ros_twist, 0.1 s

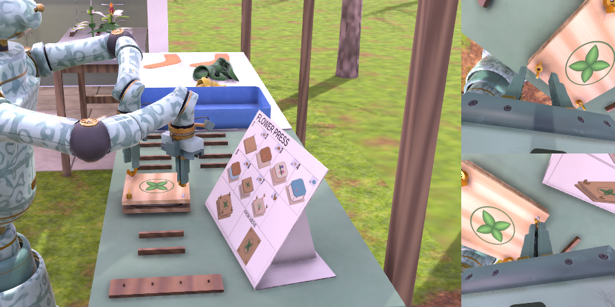R 585 -169 96, 0 0 -100, 71 -71 0, 3. L 442 -21 88, -1 0 -100, 51 -86 0, 39. Base. Camera 562 -1607 735, 10 93 -37, 100 -10 2

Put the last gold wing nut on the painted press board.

right_twist: {linear: {x: 0.003, y: -0.002, z: -0.056}, angular: {x: 0.00, y: 0.00, z: 0.00}}
right_gripper: {position: 0.000}
left_twist: {linear: {x: 0.004, y: 0.000, z: -0.050}, angular: {x: 0.00, y: 0.00, z: 0.00}}
left_gripper: {position: 0.039}
cmd_vel: {linear: {x: 0.000, y: 0.000}, angular: {z: 0.00}}
